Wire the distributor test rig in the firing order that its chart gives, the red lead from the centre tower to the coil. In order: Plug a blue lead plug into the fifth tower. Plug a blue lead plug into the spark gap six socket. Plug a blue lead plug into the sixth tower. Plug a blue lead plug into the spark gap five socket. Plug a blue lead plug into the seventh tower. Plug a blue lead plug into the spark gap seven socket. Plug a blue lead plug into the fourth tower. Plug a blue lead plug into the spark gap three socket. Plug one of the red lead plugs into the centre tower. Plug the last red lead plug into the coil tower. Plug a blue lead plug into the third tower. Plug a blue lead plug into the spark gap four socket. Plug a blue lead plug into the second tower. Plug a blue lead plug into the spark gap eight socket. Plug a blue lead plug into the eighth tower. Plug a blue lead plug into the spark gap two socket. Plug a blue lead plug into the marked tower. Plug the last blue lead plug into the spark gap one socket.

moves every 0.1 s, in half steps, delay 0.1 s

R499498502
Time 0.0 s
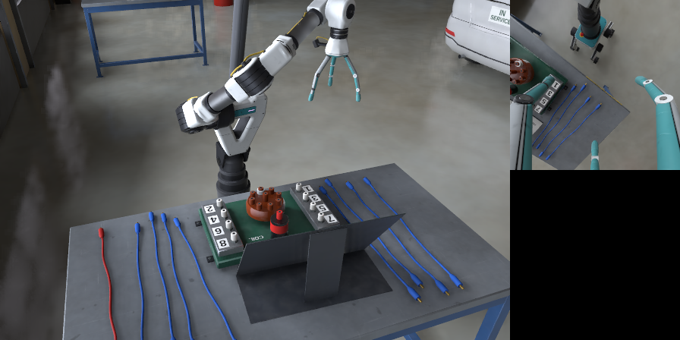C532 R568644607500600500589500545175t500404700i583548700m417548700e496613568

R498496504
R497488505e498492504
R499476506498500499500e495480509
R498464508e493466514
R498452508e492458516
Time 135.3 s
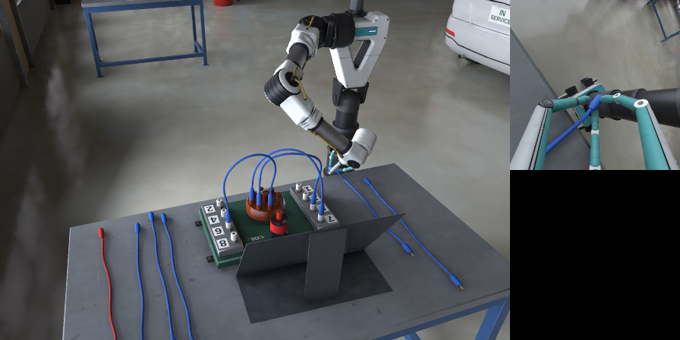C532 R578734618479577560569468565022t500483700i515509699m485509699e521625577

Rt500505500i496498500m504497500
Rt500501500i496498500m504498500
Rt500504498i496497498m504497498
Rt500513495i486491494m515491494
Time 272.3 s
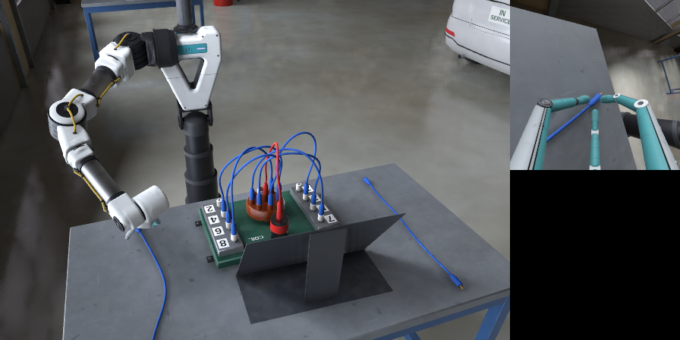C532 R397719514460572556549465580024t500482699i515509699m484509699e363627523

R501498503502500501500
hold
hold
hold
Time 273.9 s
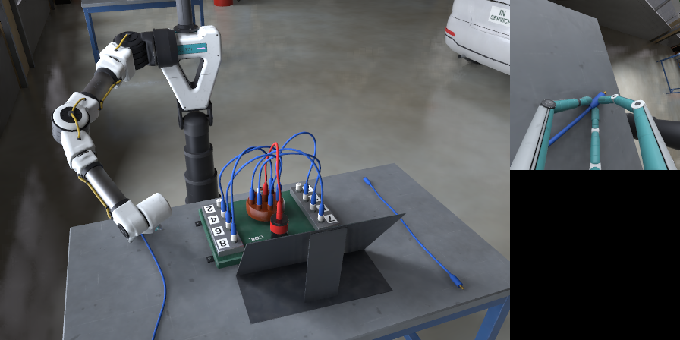C532 R398727518461572557550465579015t500486699i512506699m488507700e364632524

R461492574493508496500
R453494588491510495500t500507498i491495497m509494497
R448494599491510495500t500508497i490494496m511493496
R448496602493510496500t500509497i489494496m512492495
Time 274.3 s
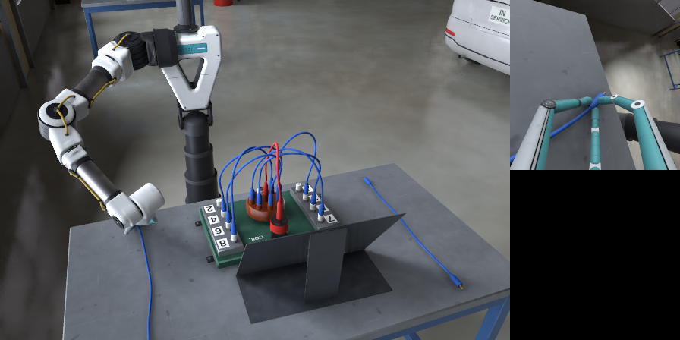C532 R393727528464575555553467578012t500487699i511506699m489507699e351630528

R451500596494510494500t500510496i488493495m514491494
R454510591494510494500t500510497i490494497m513492495
R461516579494510494500t500510497i489493496m514491495
R468518565493510496500t500511496i488493495m515489493
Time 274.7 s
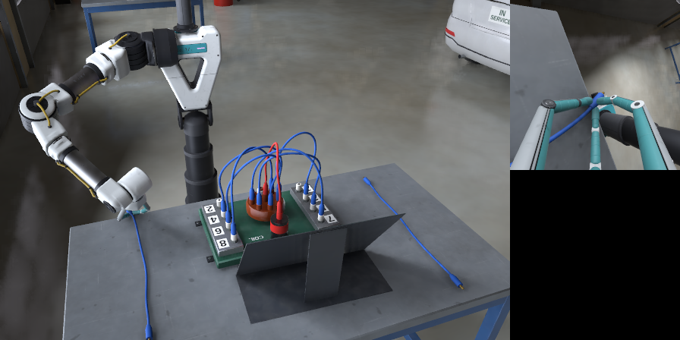C532 R384728543469579554556469577010t500488698i508505698m490507699e336627537

R480514546495508497500t500512496i487493495m516488493
R487512534496506498500t500510497i490495496m513491495
Rt500503499i497498499m504497499
R497502510t500499500i501500500m499500500
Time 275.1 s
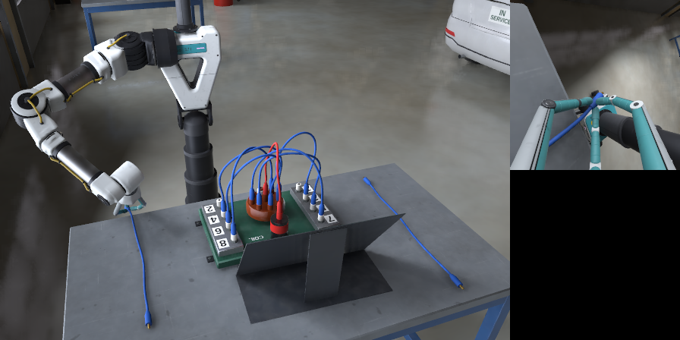C532 R380731552474581552559471575009t500488699i508504698m490507699e328627543

Rt500498500i502501500m499501500
Rt500498500i502501500m499501500
Rt500498500i503501500m498501500
Rt500498500i502501500
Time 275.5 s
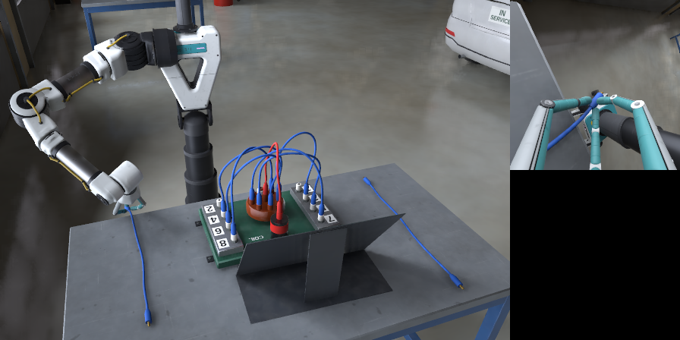C532 R380731553474581552560471575014t500486699i510505698m488509700e327627544

Rt500499500i502501500
Rt500499500i502502500m498501500
R501498503t500494501i507504501m494503500
R500498504t500493500i507505501
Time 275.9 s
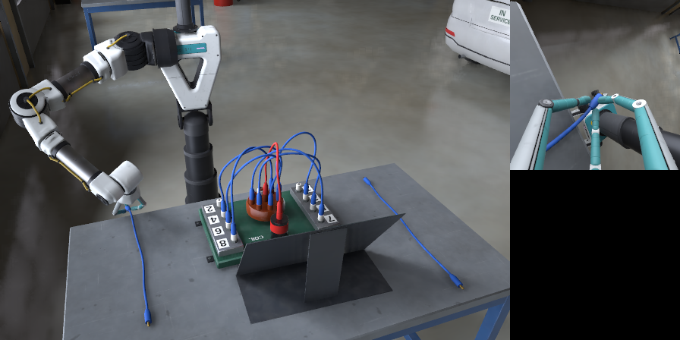C532 R380731553474581552560471575019t500484699i512507698m486509700e327627544

Rt500495500m496501500
R500498504t500498500i503502501m498500500
hold
hold
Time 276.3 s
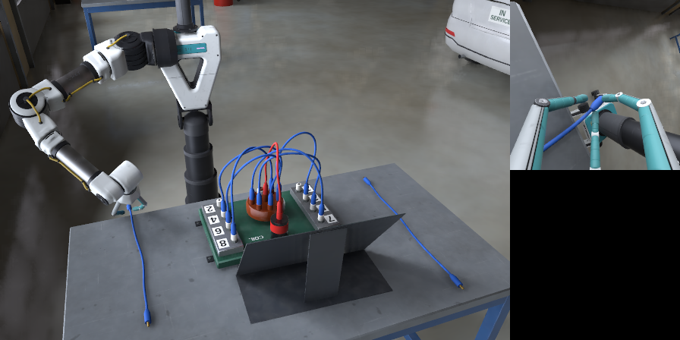C532 R379731553474581552560471575033t500477699i519511699m480512700e327627544

hold
R505506507504510502500i499499500m502499500
R508514511505518503500t500505499i493496498m508495498
R506514510505516503500t500502500i498499500m502499500
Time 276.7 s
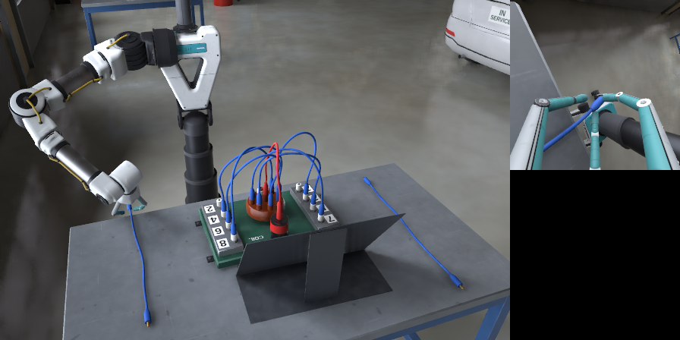C532 R379731553474581553560471574034t500477699i520512700m480512700e327627544

R503508506504510502500t500504500i496498500m504498500
R503502504t500503501i498499501m503498501
Rt500504500i496498500
Rt500504500i496498500m504497500
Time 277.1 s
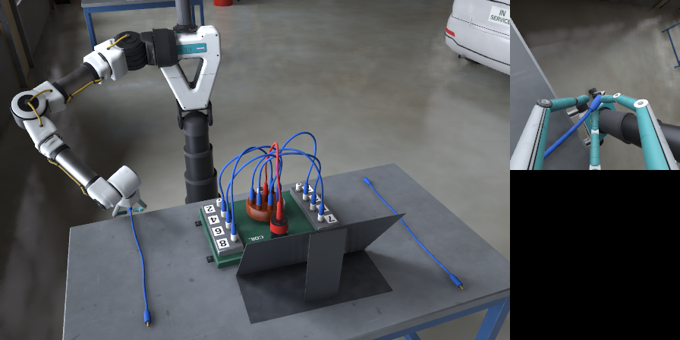C532 R380733555477579557566469569022t500482699i515509699m486508700e327629544

Rt500505500i496498500m505497500
Ri500499500m501500499
Rt500504498i493496497m508496496
Rt500512494i482490492m519489491
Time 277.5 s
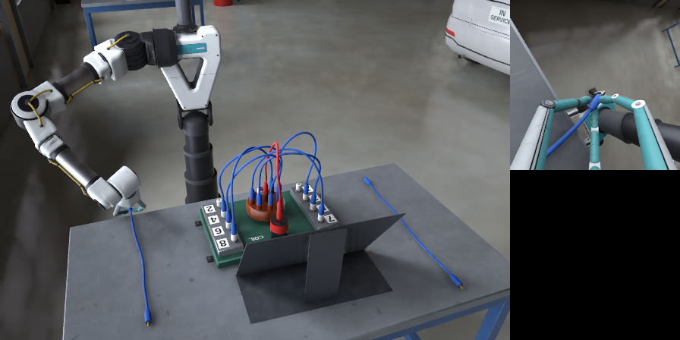C532 R380734555478579557566469569016t500486700i513508700m488507700e327629544

Rt500520491i472484486m528483486
Rt500522492i472484487m529483486
R501496503
R501486503t500520492e496488500
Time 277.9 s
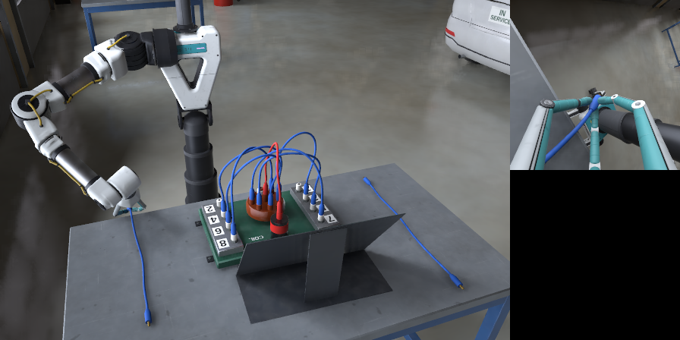C532 R380734555478579557566469569012t500488698i511506698m490506699e327629544

R501472503
R501454503
R501444503
R503454504
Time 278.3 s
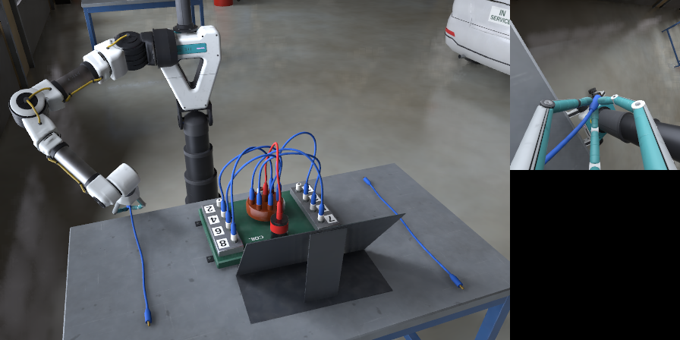C532 R380730555478579557566470569012t500488698i510507698m489506699e327627544

hold
hold
hold
hold
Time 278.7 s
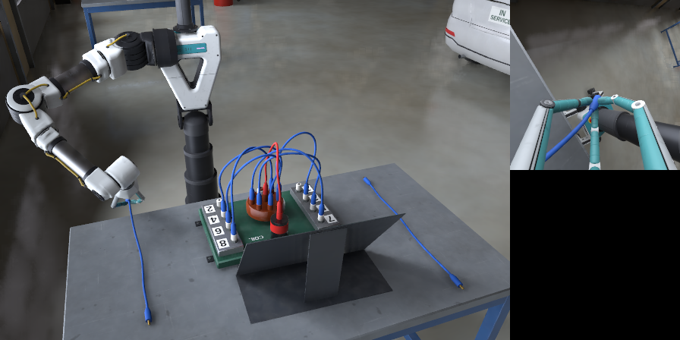C532 R380725555478579557566469569012t500488698i510507698m489506699e325625545

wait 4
Rt500519493m530484485
hold
hold
hold
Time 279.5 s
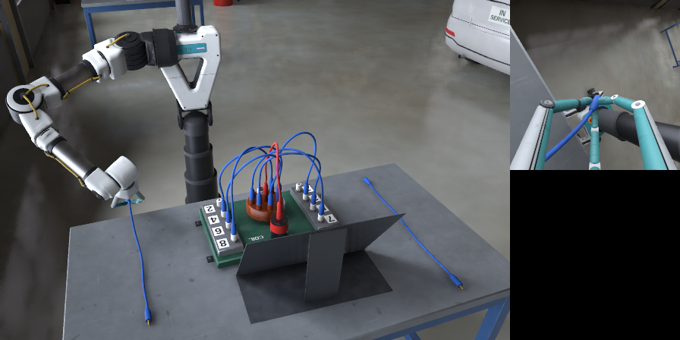C532 R380725555478579557566469569012t500488698i510507698m489506699e325625545

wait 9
R512486502
R530474503
R558450501
R582434503498500499500
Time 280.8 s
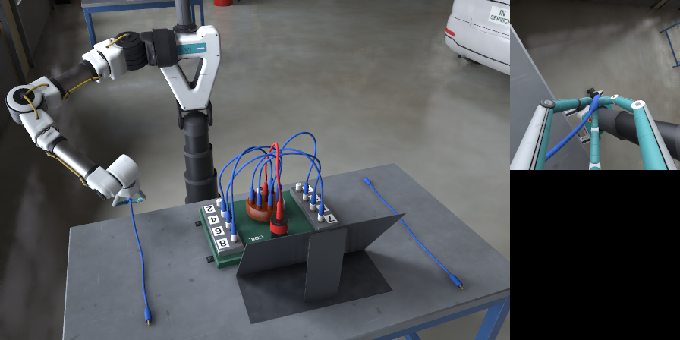C532 R383723555477579557566470569012t500488698i510507698m490506699e326625544

R601420506495500497500
R609414508489500494500
R614416511481500490500e535470464
R613422513472498485500e533468468
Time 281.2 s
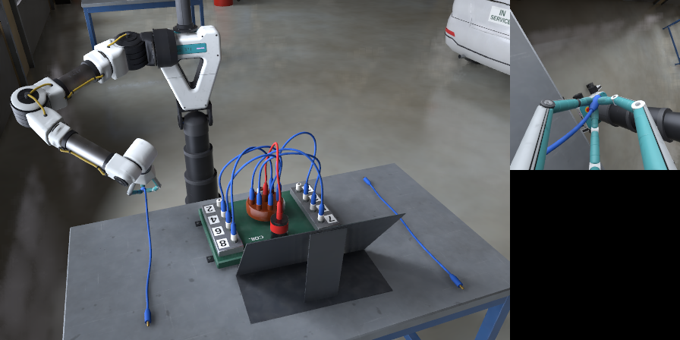C532 R399710555479582554565471570012t500488698i510507698m489506699e332623538

R612432514463498480500
R611440516459498478500
R613448517457498475500
R615454518457498475500
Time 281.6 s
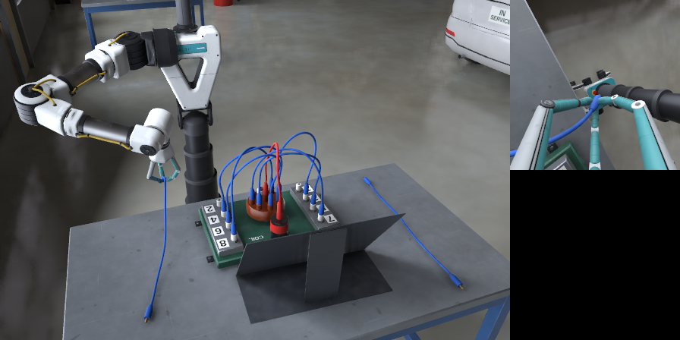C532 R420700556489594533561481577012t500488698i510507698m489506699e341617531

R618458517456498477500
R619464518456498477500e583476454
R619468518454498476500e601474454
R619472520454498476500
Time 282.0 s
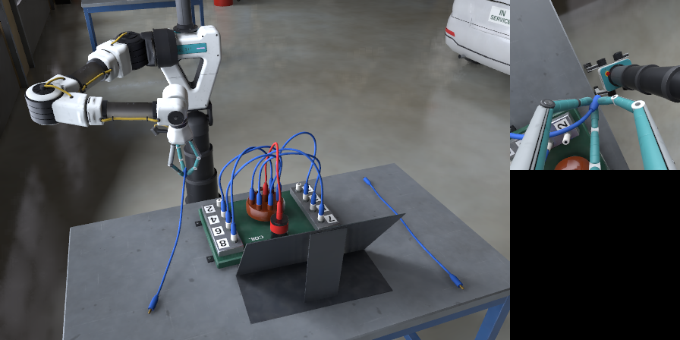C532 R437695557500599511559491580012t500488698i510507698m489506699e351615525

R619472518454498476500
R620474516456498477500
R622474508457498479500e651484476
R626474501460498481500e649478484
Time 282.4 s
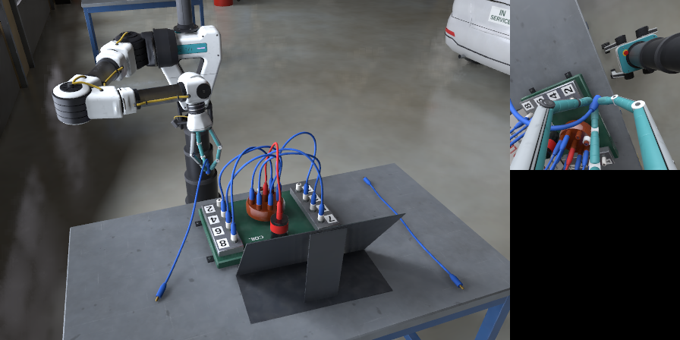C532 R458690557513598486557504582012t500488698i510507698m489506699e373612518

R626476485467500485500
R625476469477500488500
R615480445486500493500
R600486431
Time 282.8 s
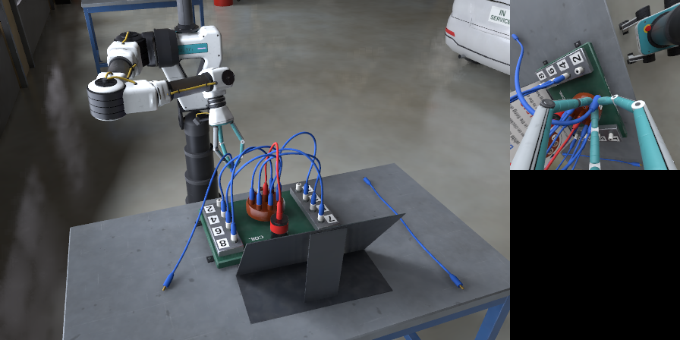C532 R479686553521593469558514580012t500488698i510507698m489506699e397609516

R577500428t499518494i473483487m531484485e513494500
R556512437
R532520456
R519520474
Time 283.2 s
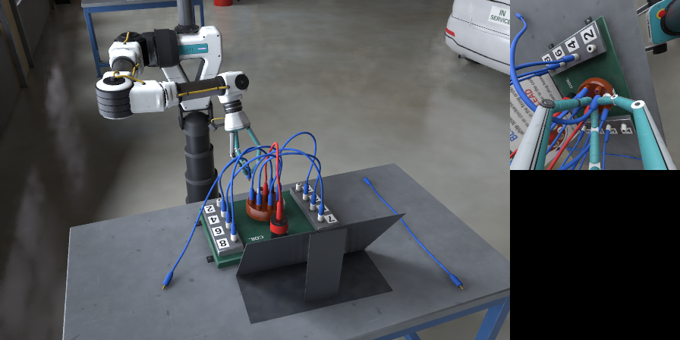C532 R491687541521592468558515580012t500487698i510506698m490505699e402608517

R508514489
R504508497
hold
hold
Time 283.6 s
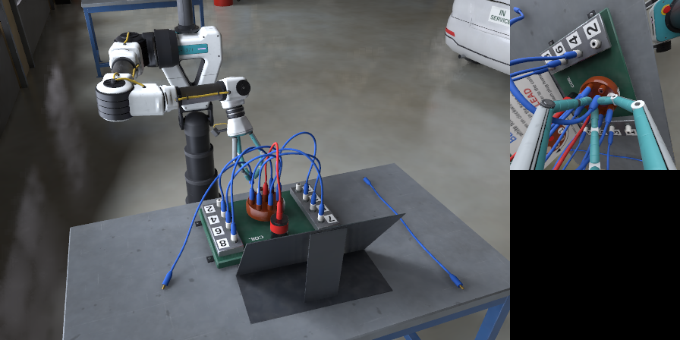C532 R493689539522592467558515580012t500487698i510506698m490505699e402609517

hold
hold
hold
hold
hold
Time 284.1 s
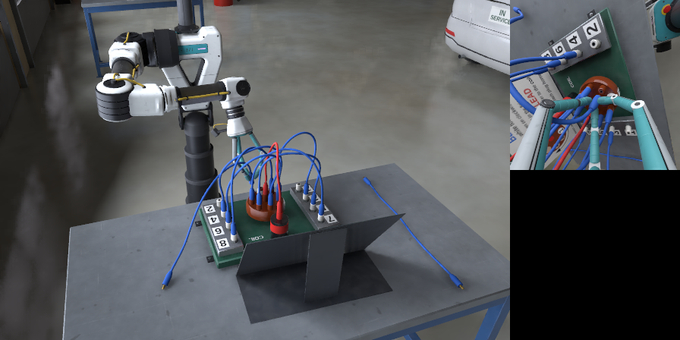C532 R493689539522592467558515580012t500487698i510506698m490505699e402610517

R503506504498500504500
R504514505499502506500t499520493m530485486
R507520504499504511500
R507522504499504511500
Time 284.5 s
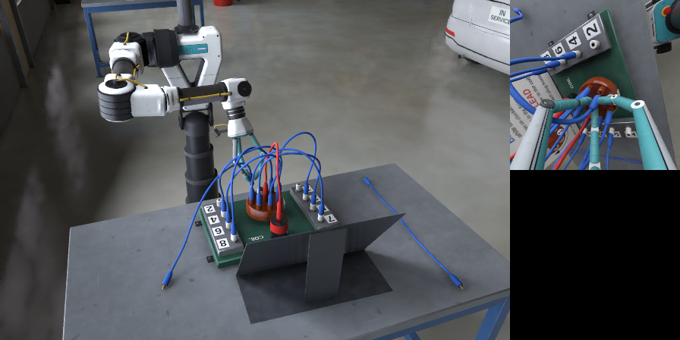C532 R493691539520592467558516580012t500487698i510506698m490505699e403610517

R508520502498502508500
R506516501
R507512499
R507512499
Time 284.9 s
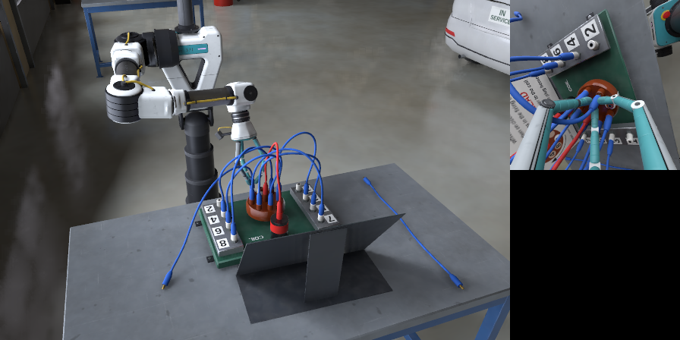C532 R494694539516593466558519579011t500487698i510506698m490506699e408612518

R507512499
R504512500
hold
hold
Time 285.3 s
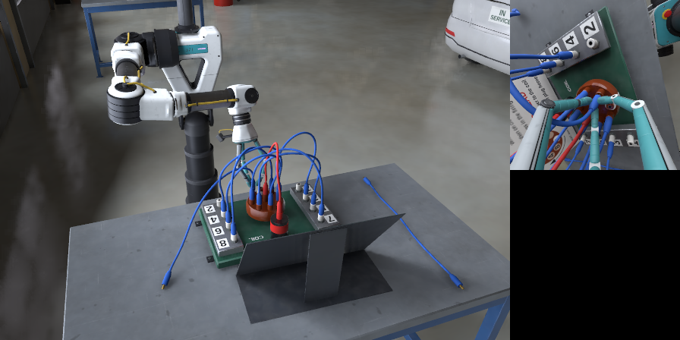C532 R494696538516593466558519579012t500487698i511506698m490505699e408613518

hold
R501502503499500497500t499523491i468483484m533482483
R500502504498500495500t499525490i465481482m536480481
R498508504t499526490i465481481m536480480
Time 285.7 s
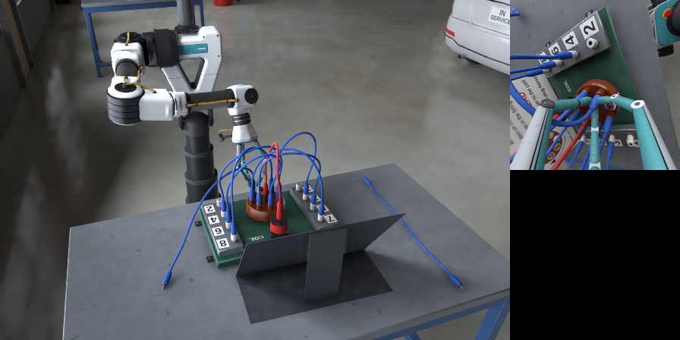C532 R494696539516593466559519579011t500487698i511506698m490505699e408613518

R500516504500500496500t499526490
R500524504
R503526504t499526489
R501528503
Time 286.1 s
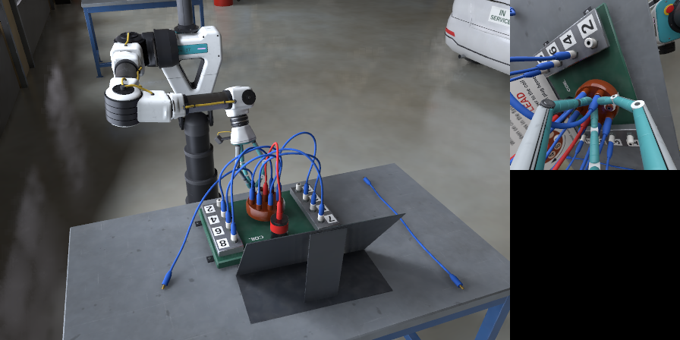C532 R494698539519592465559518579011t500487698i510505698m489504699e407614518

R503530504
R503524504
Rt500528489i467481483
R502516501
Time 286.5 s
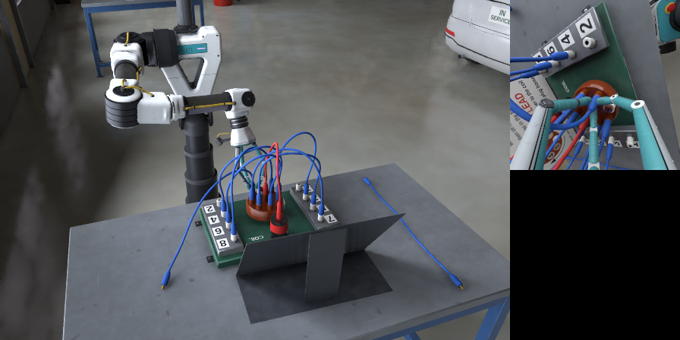C532 R494699539519592465559518579011t500486698i509505697m489503698e407616518

R502508501
R502500501
R502496501e492492498
R502496501e494492499
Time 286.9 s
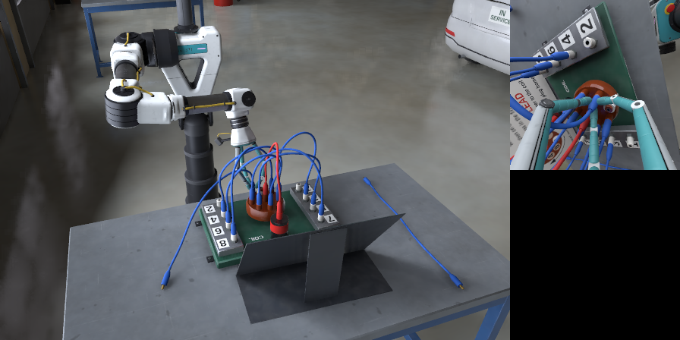C532 R494699539518592466559518579011t500487698i509505698m489504699e407615518

Re494494499
Rt500527489i465479481m536480480
hold
hold
Rt500514495i482489492m519489492
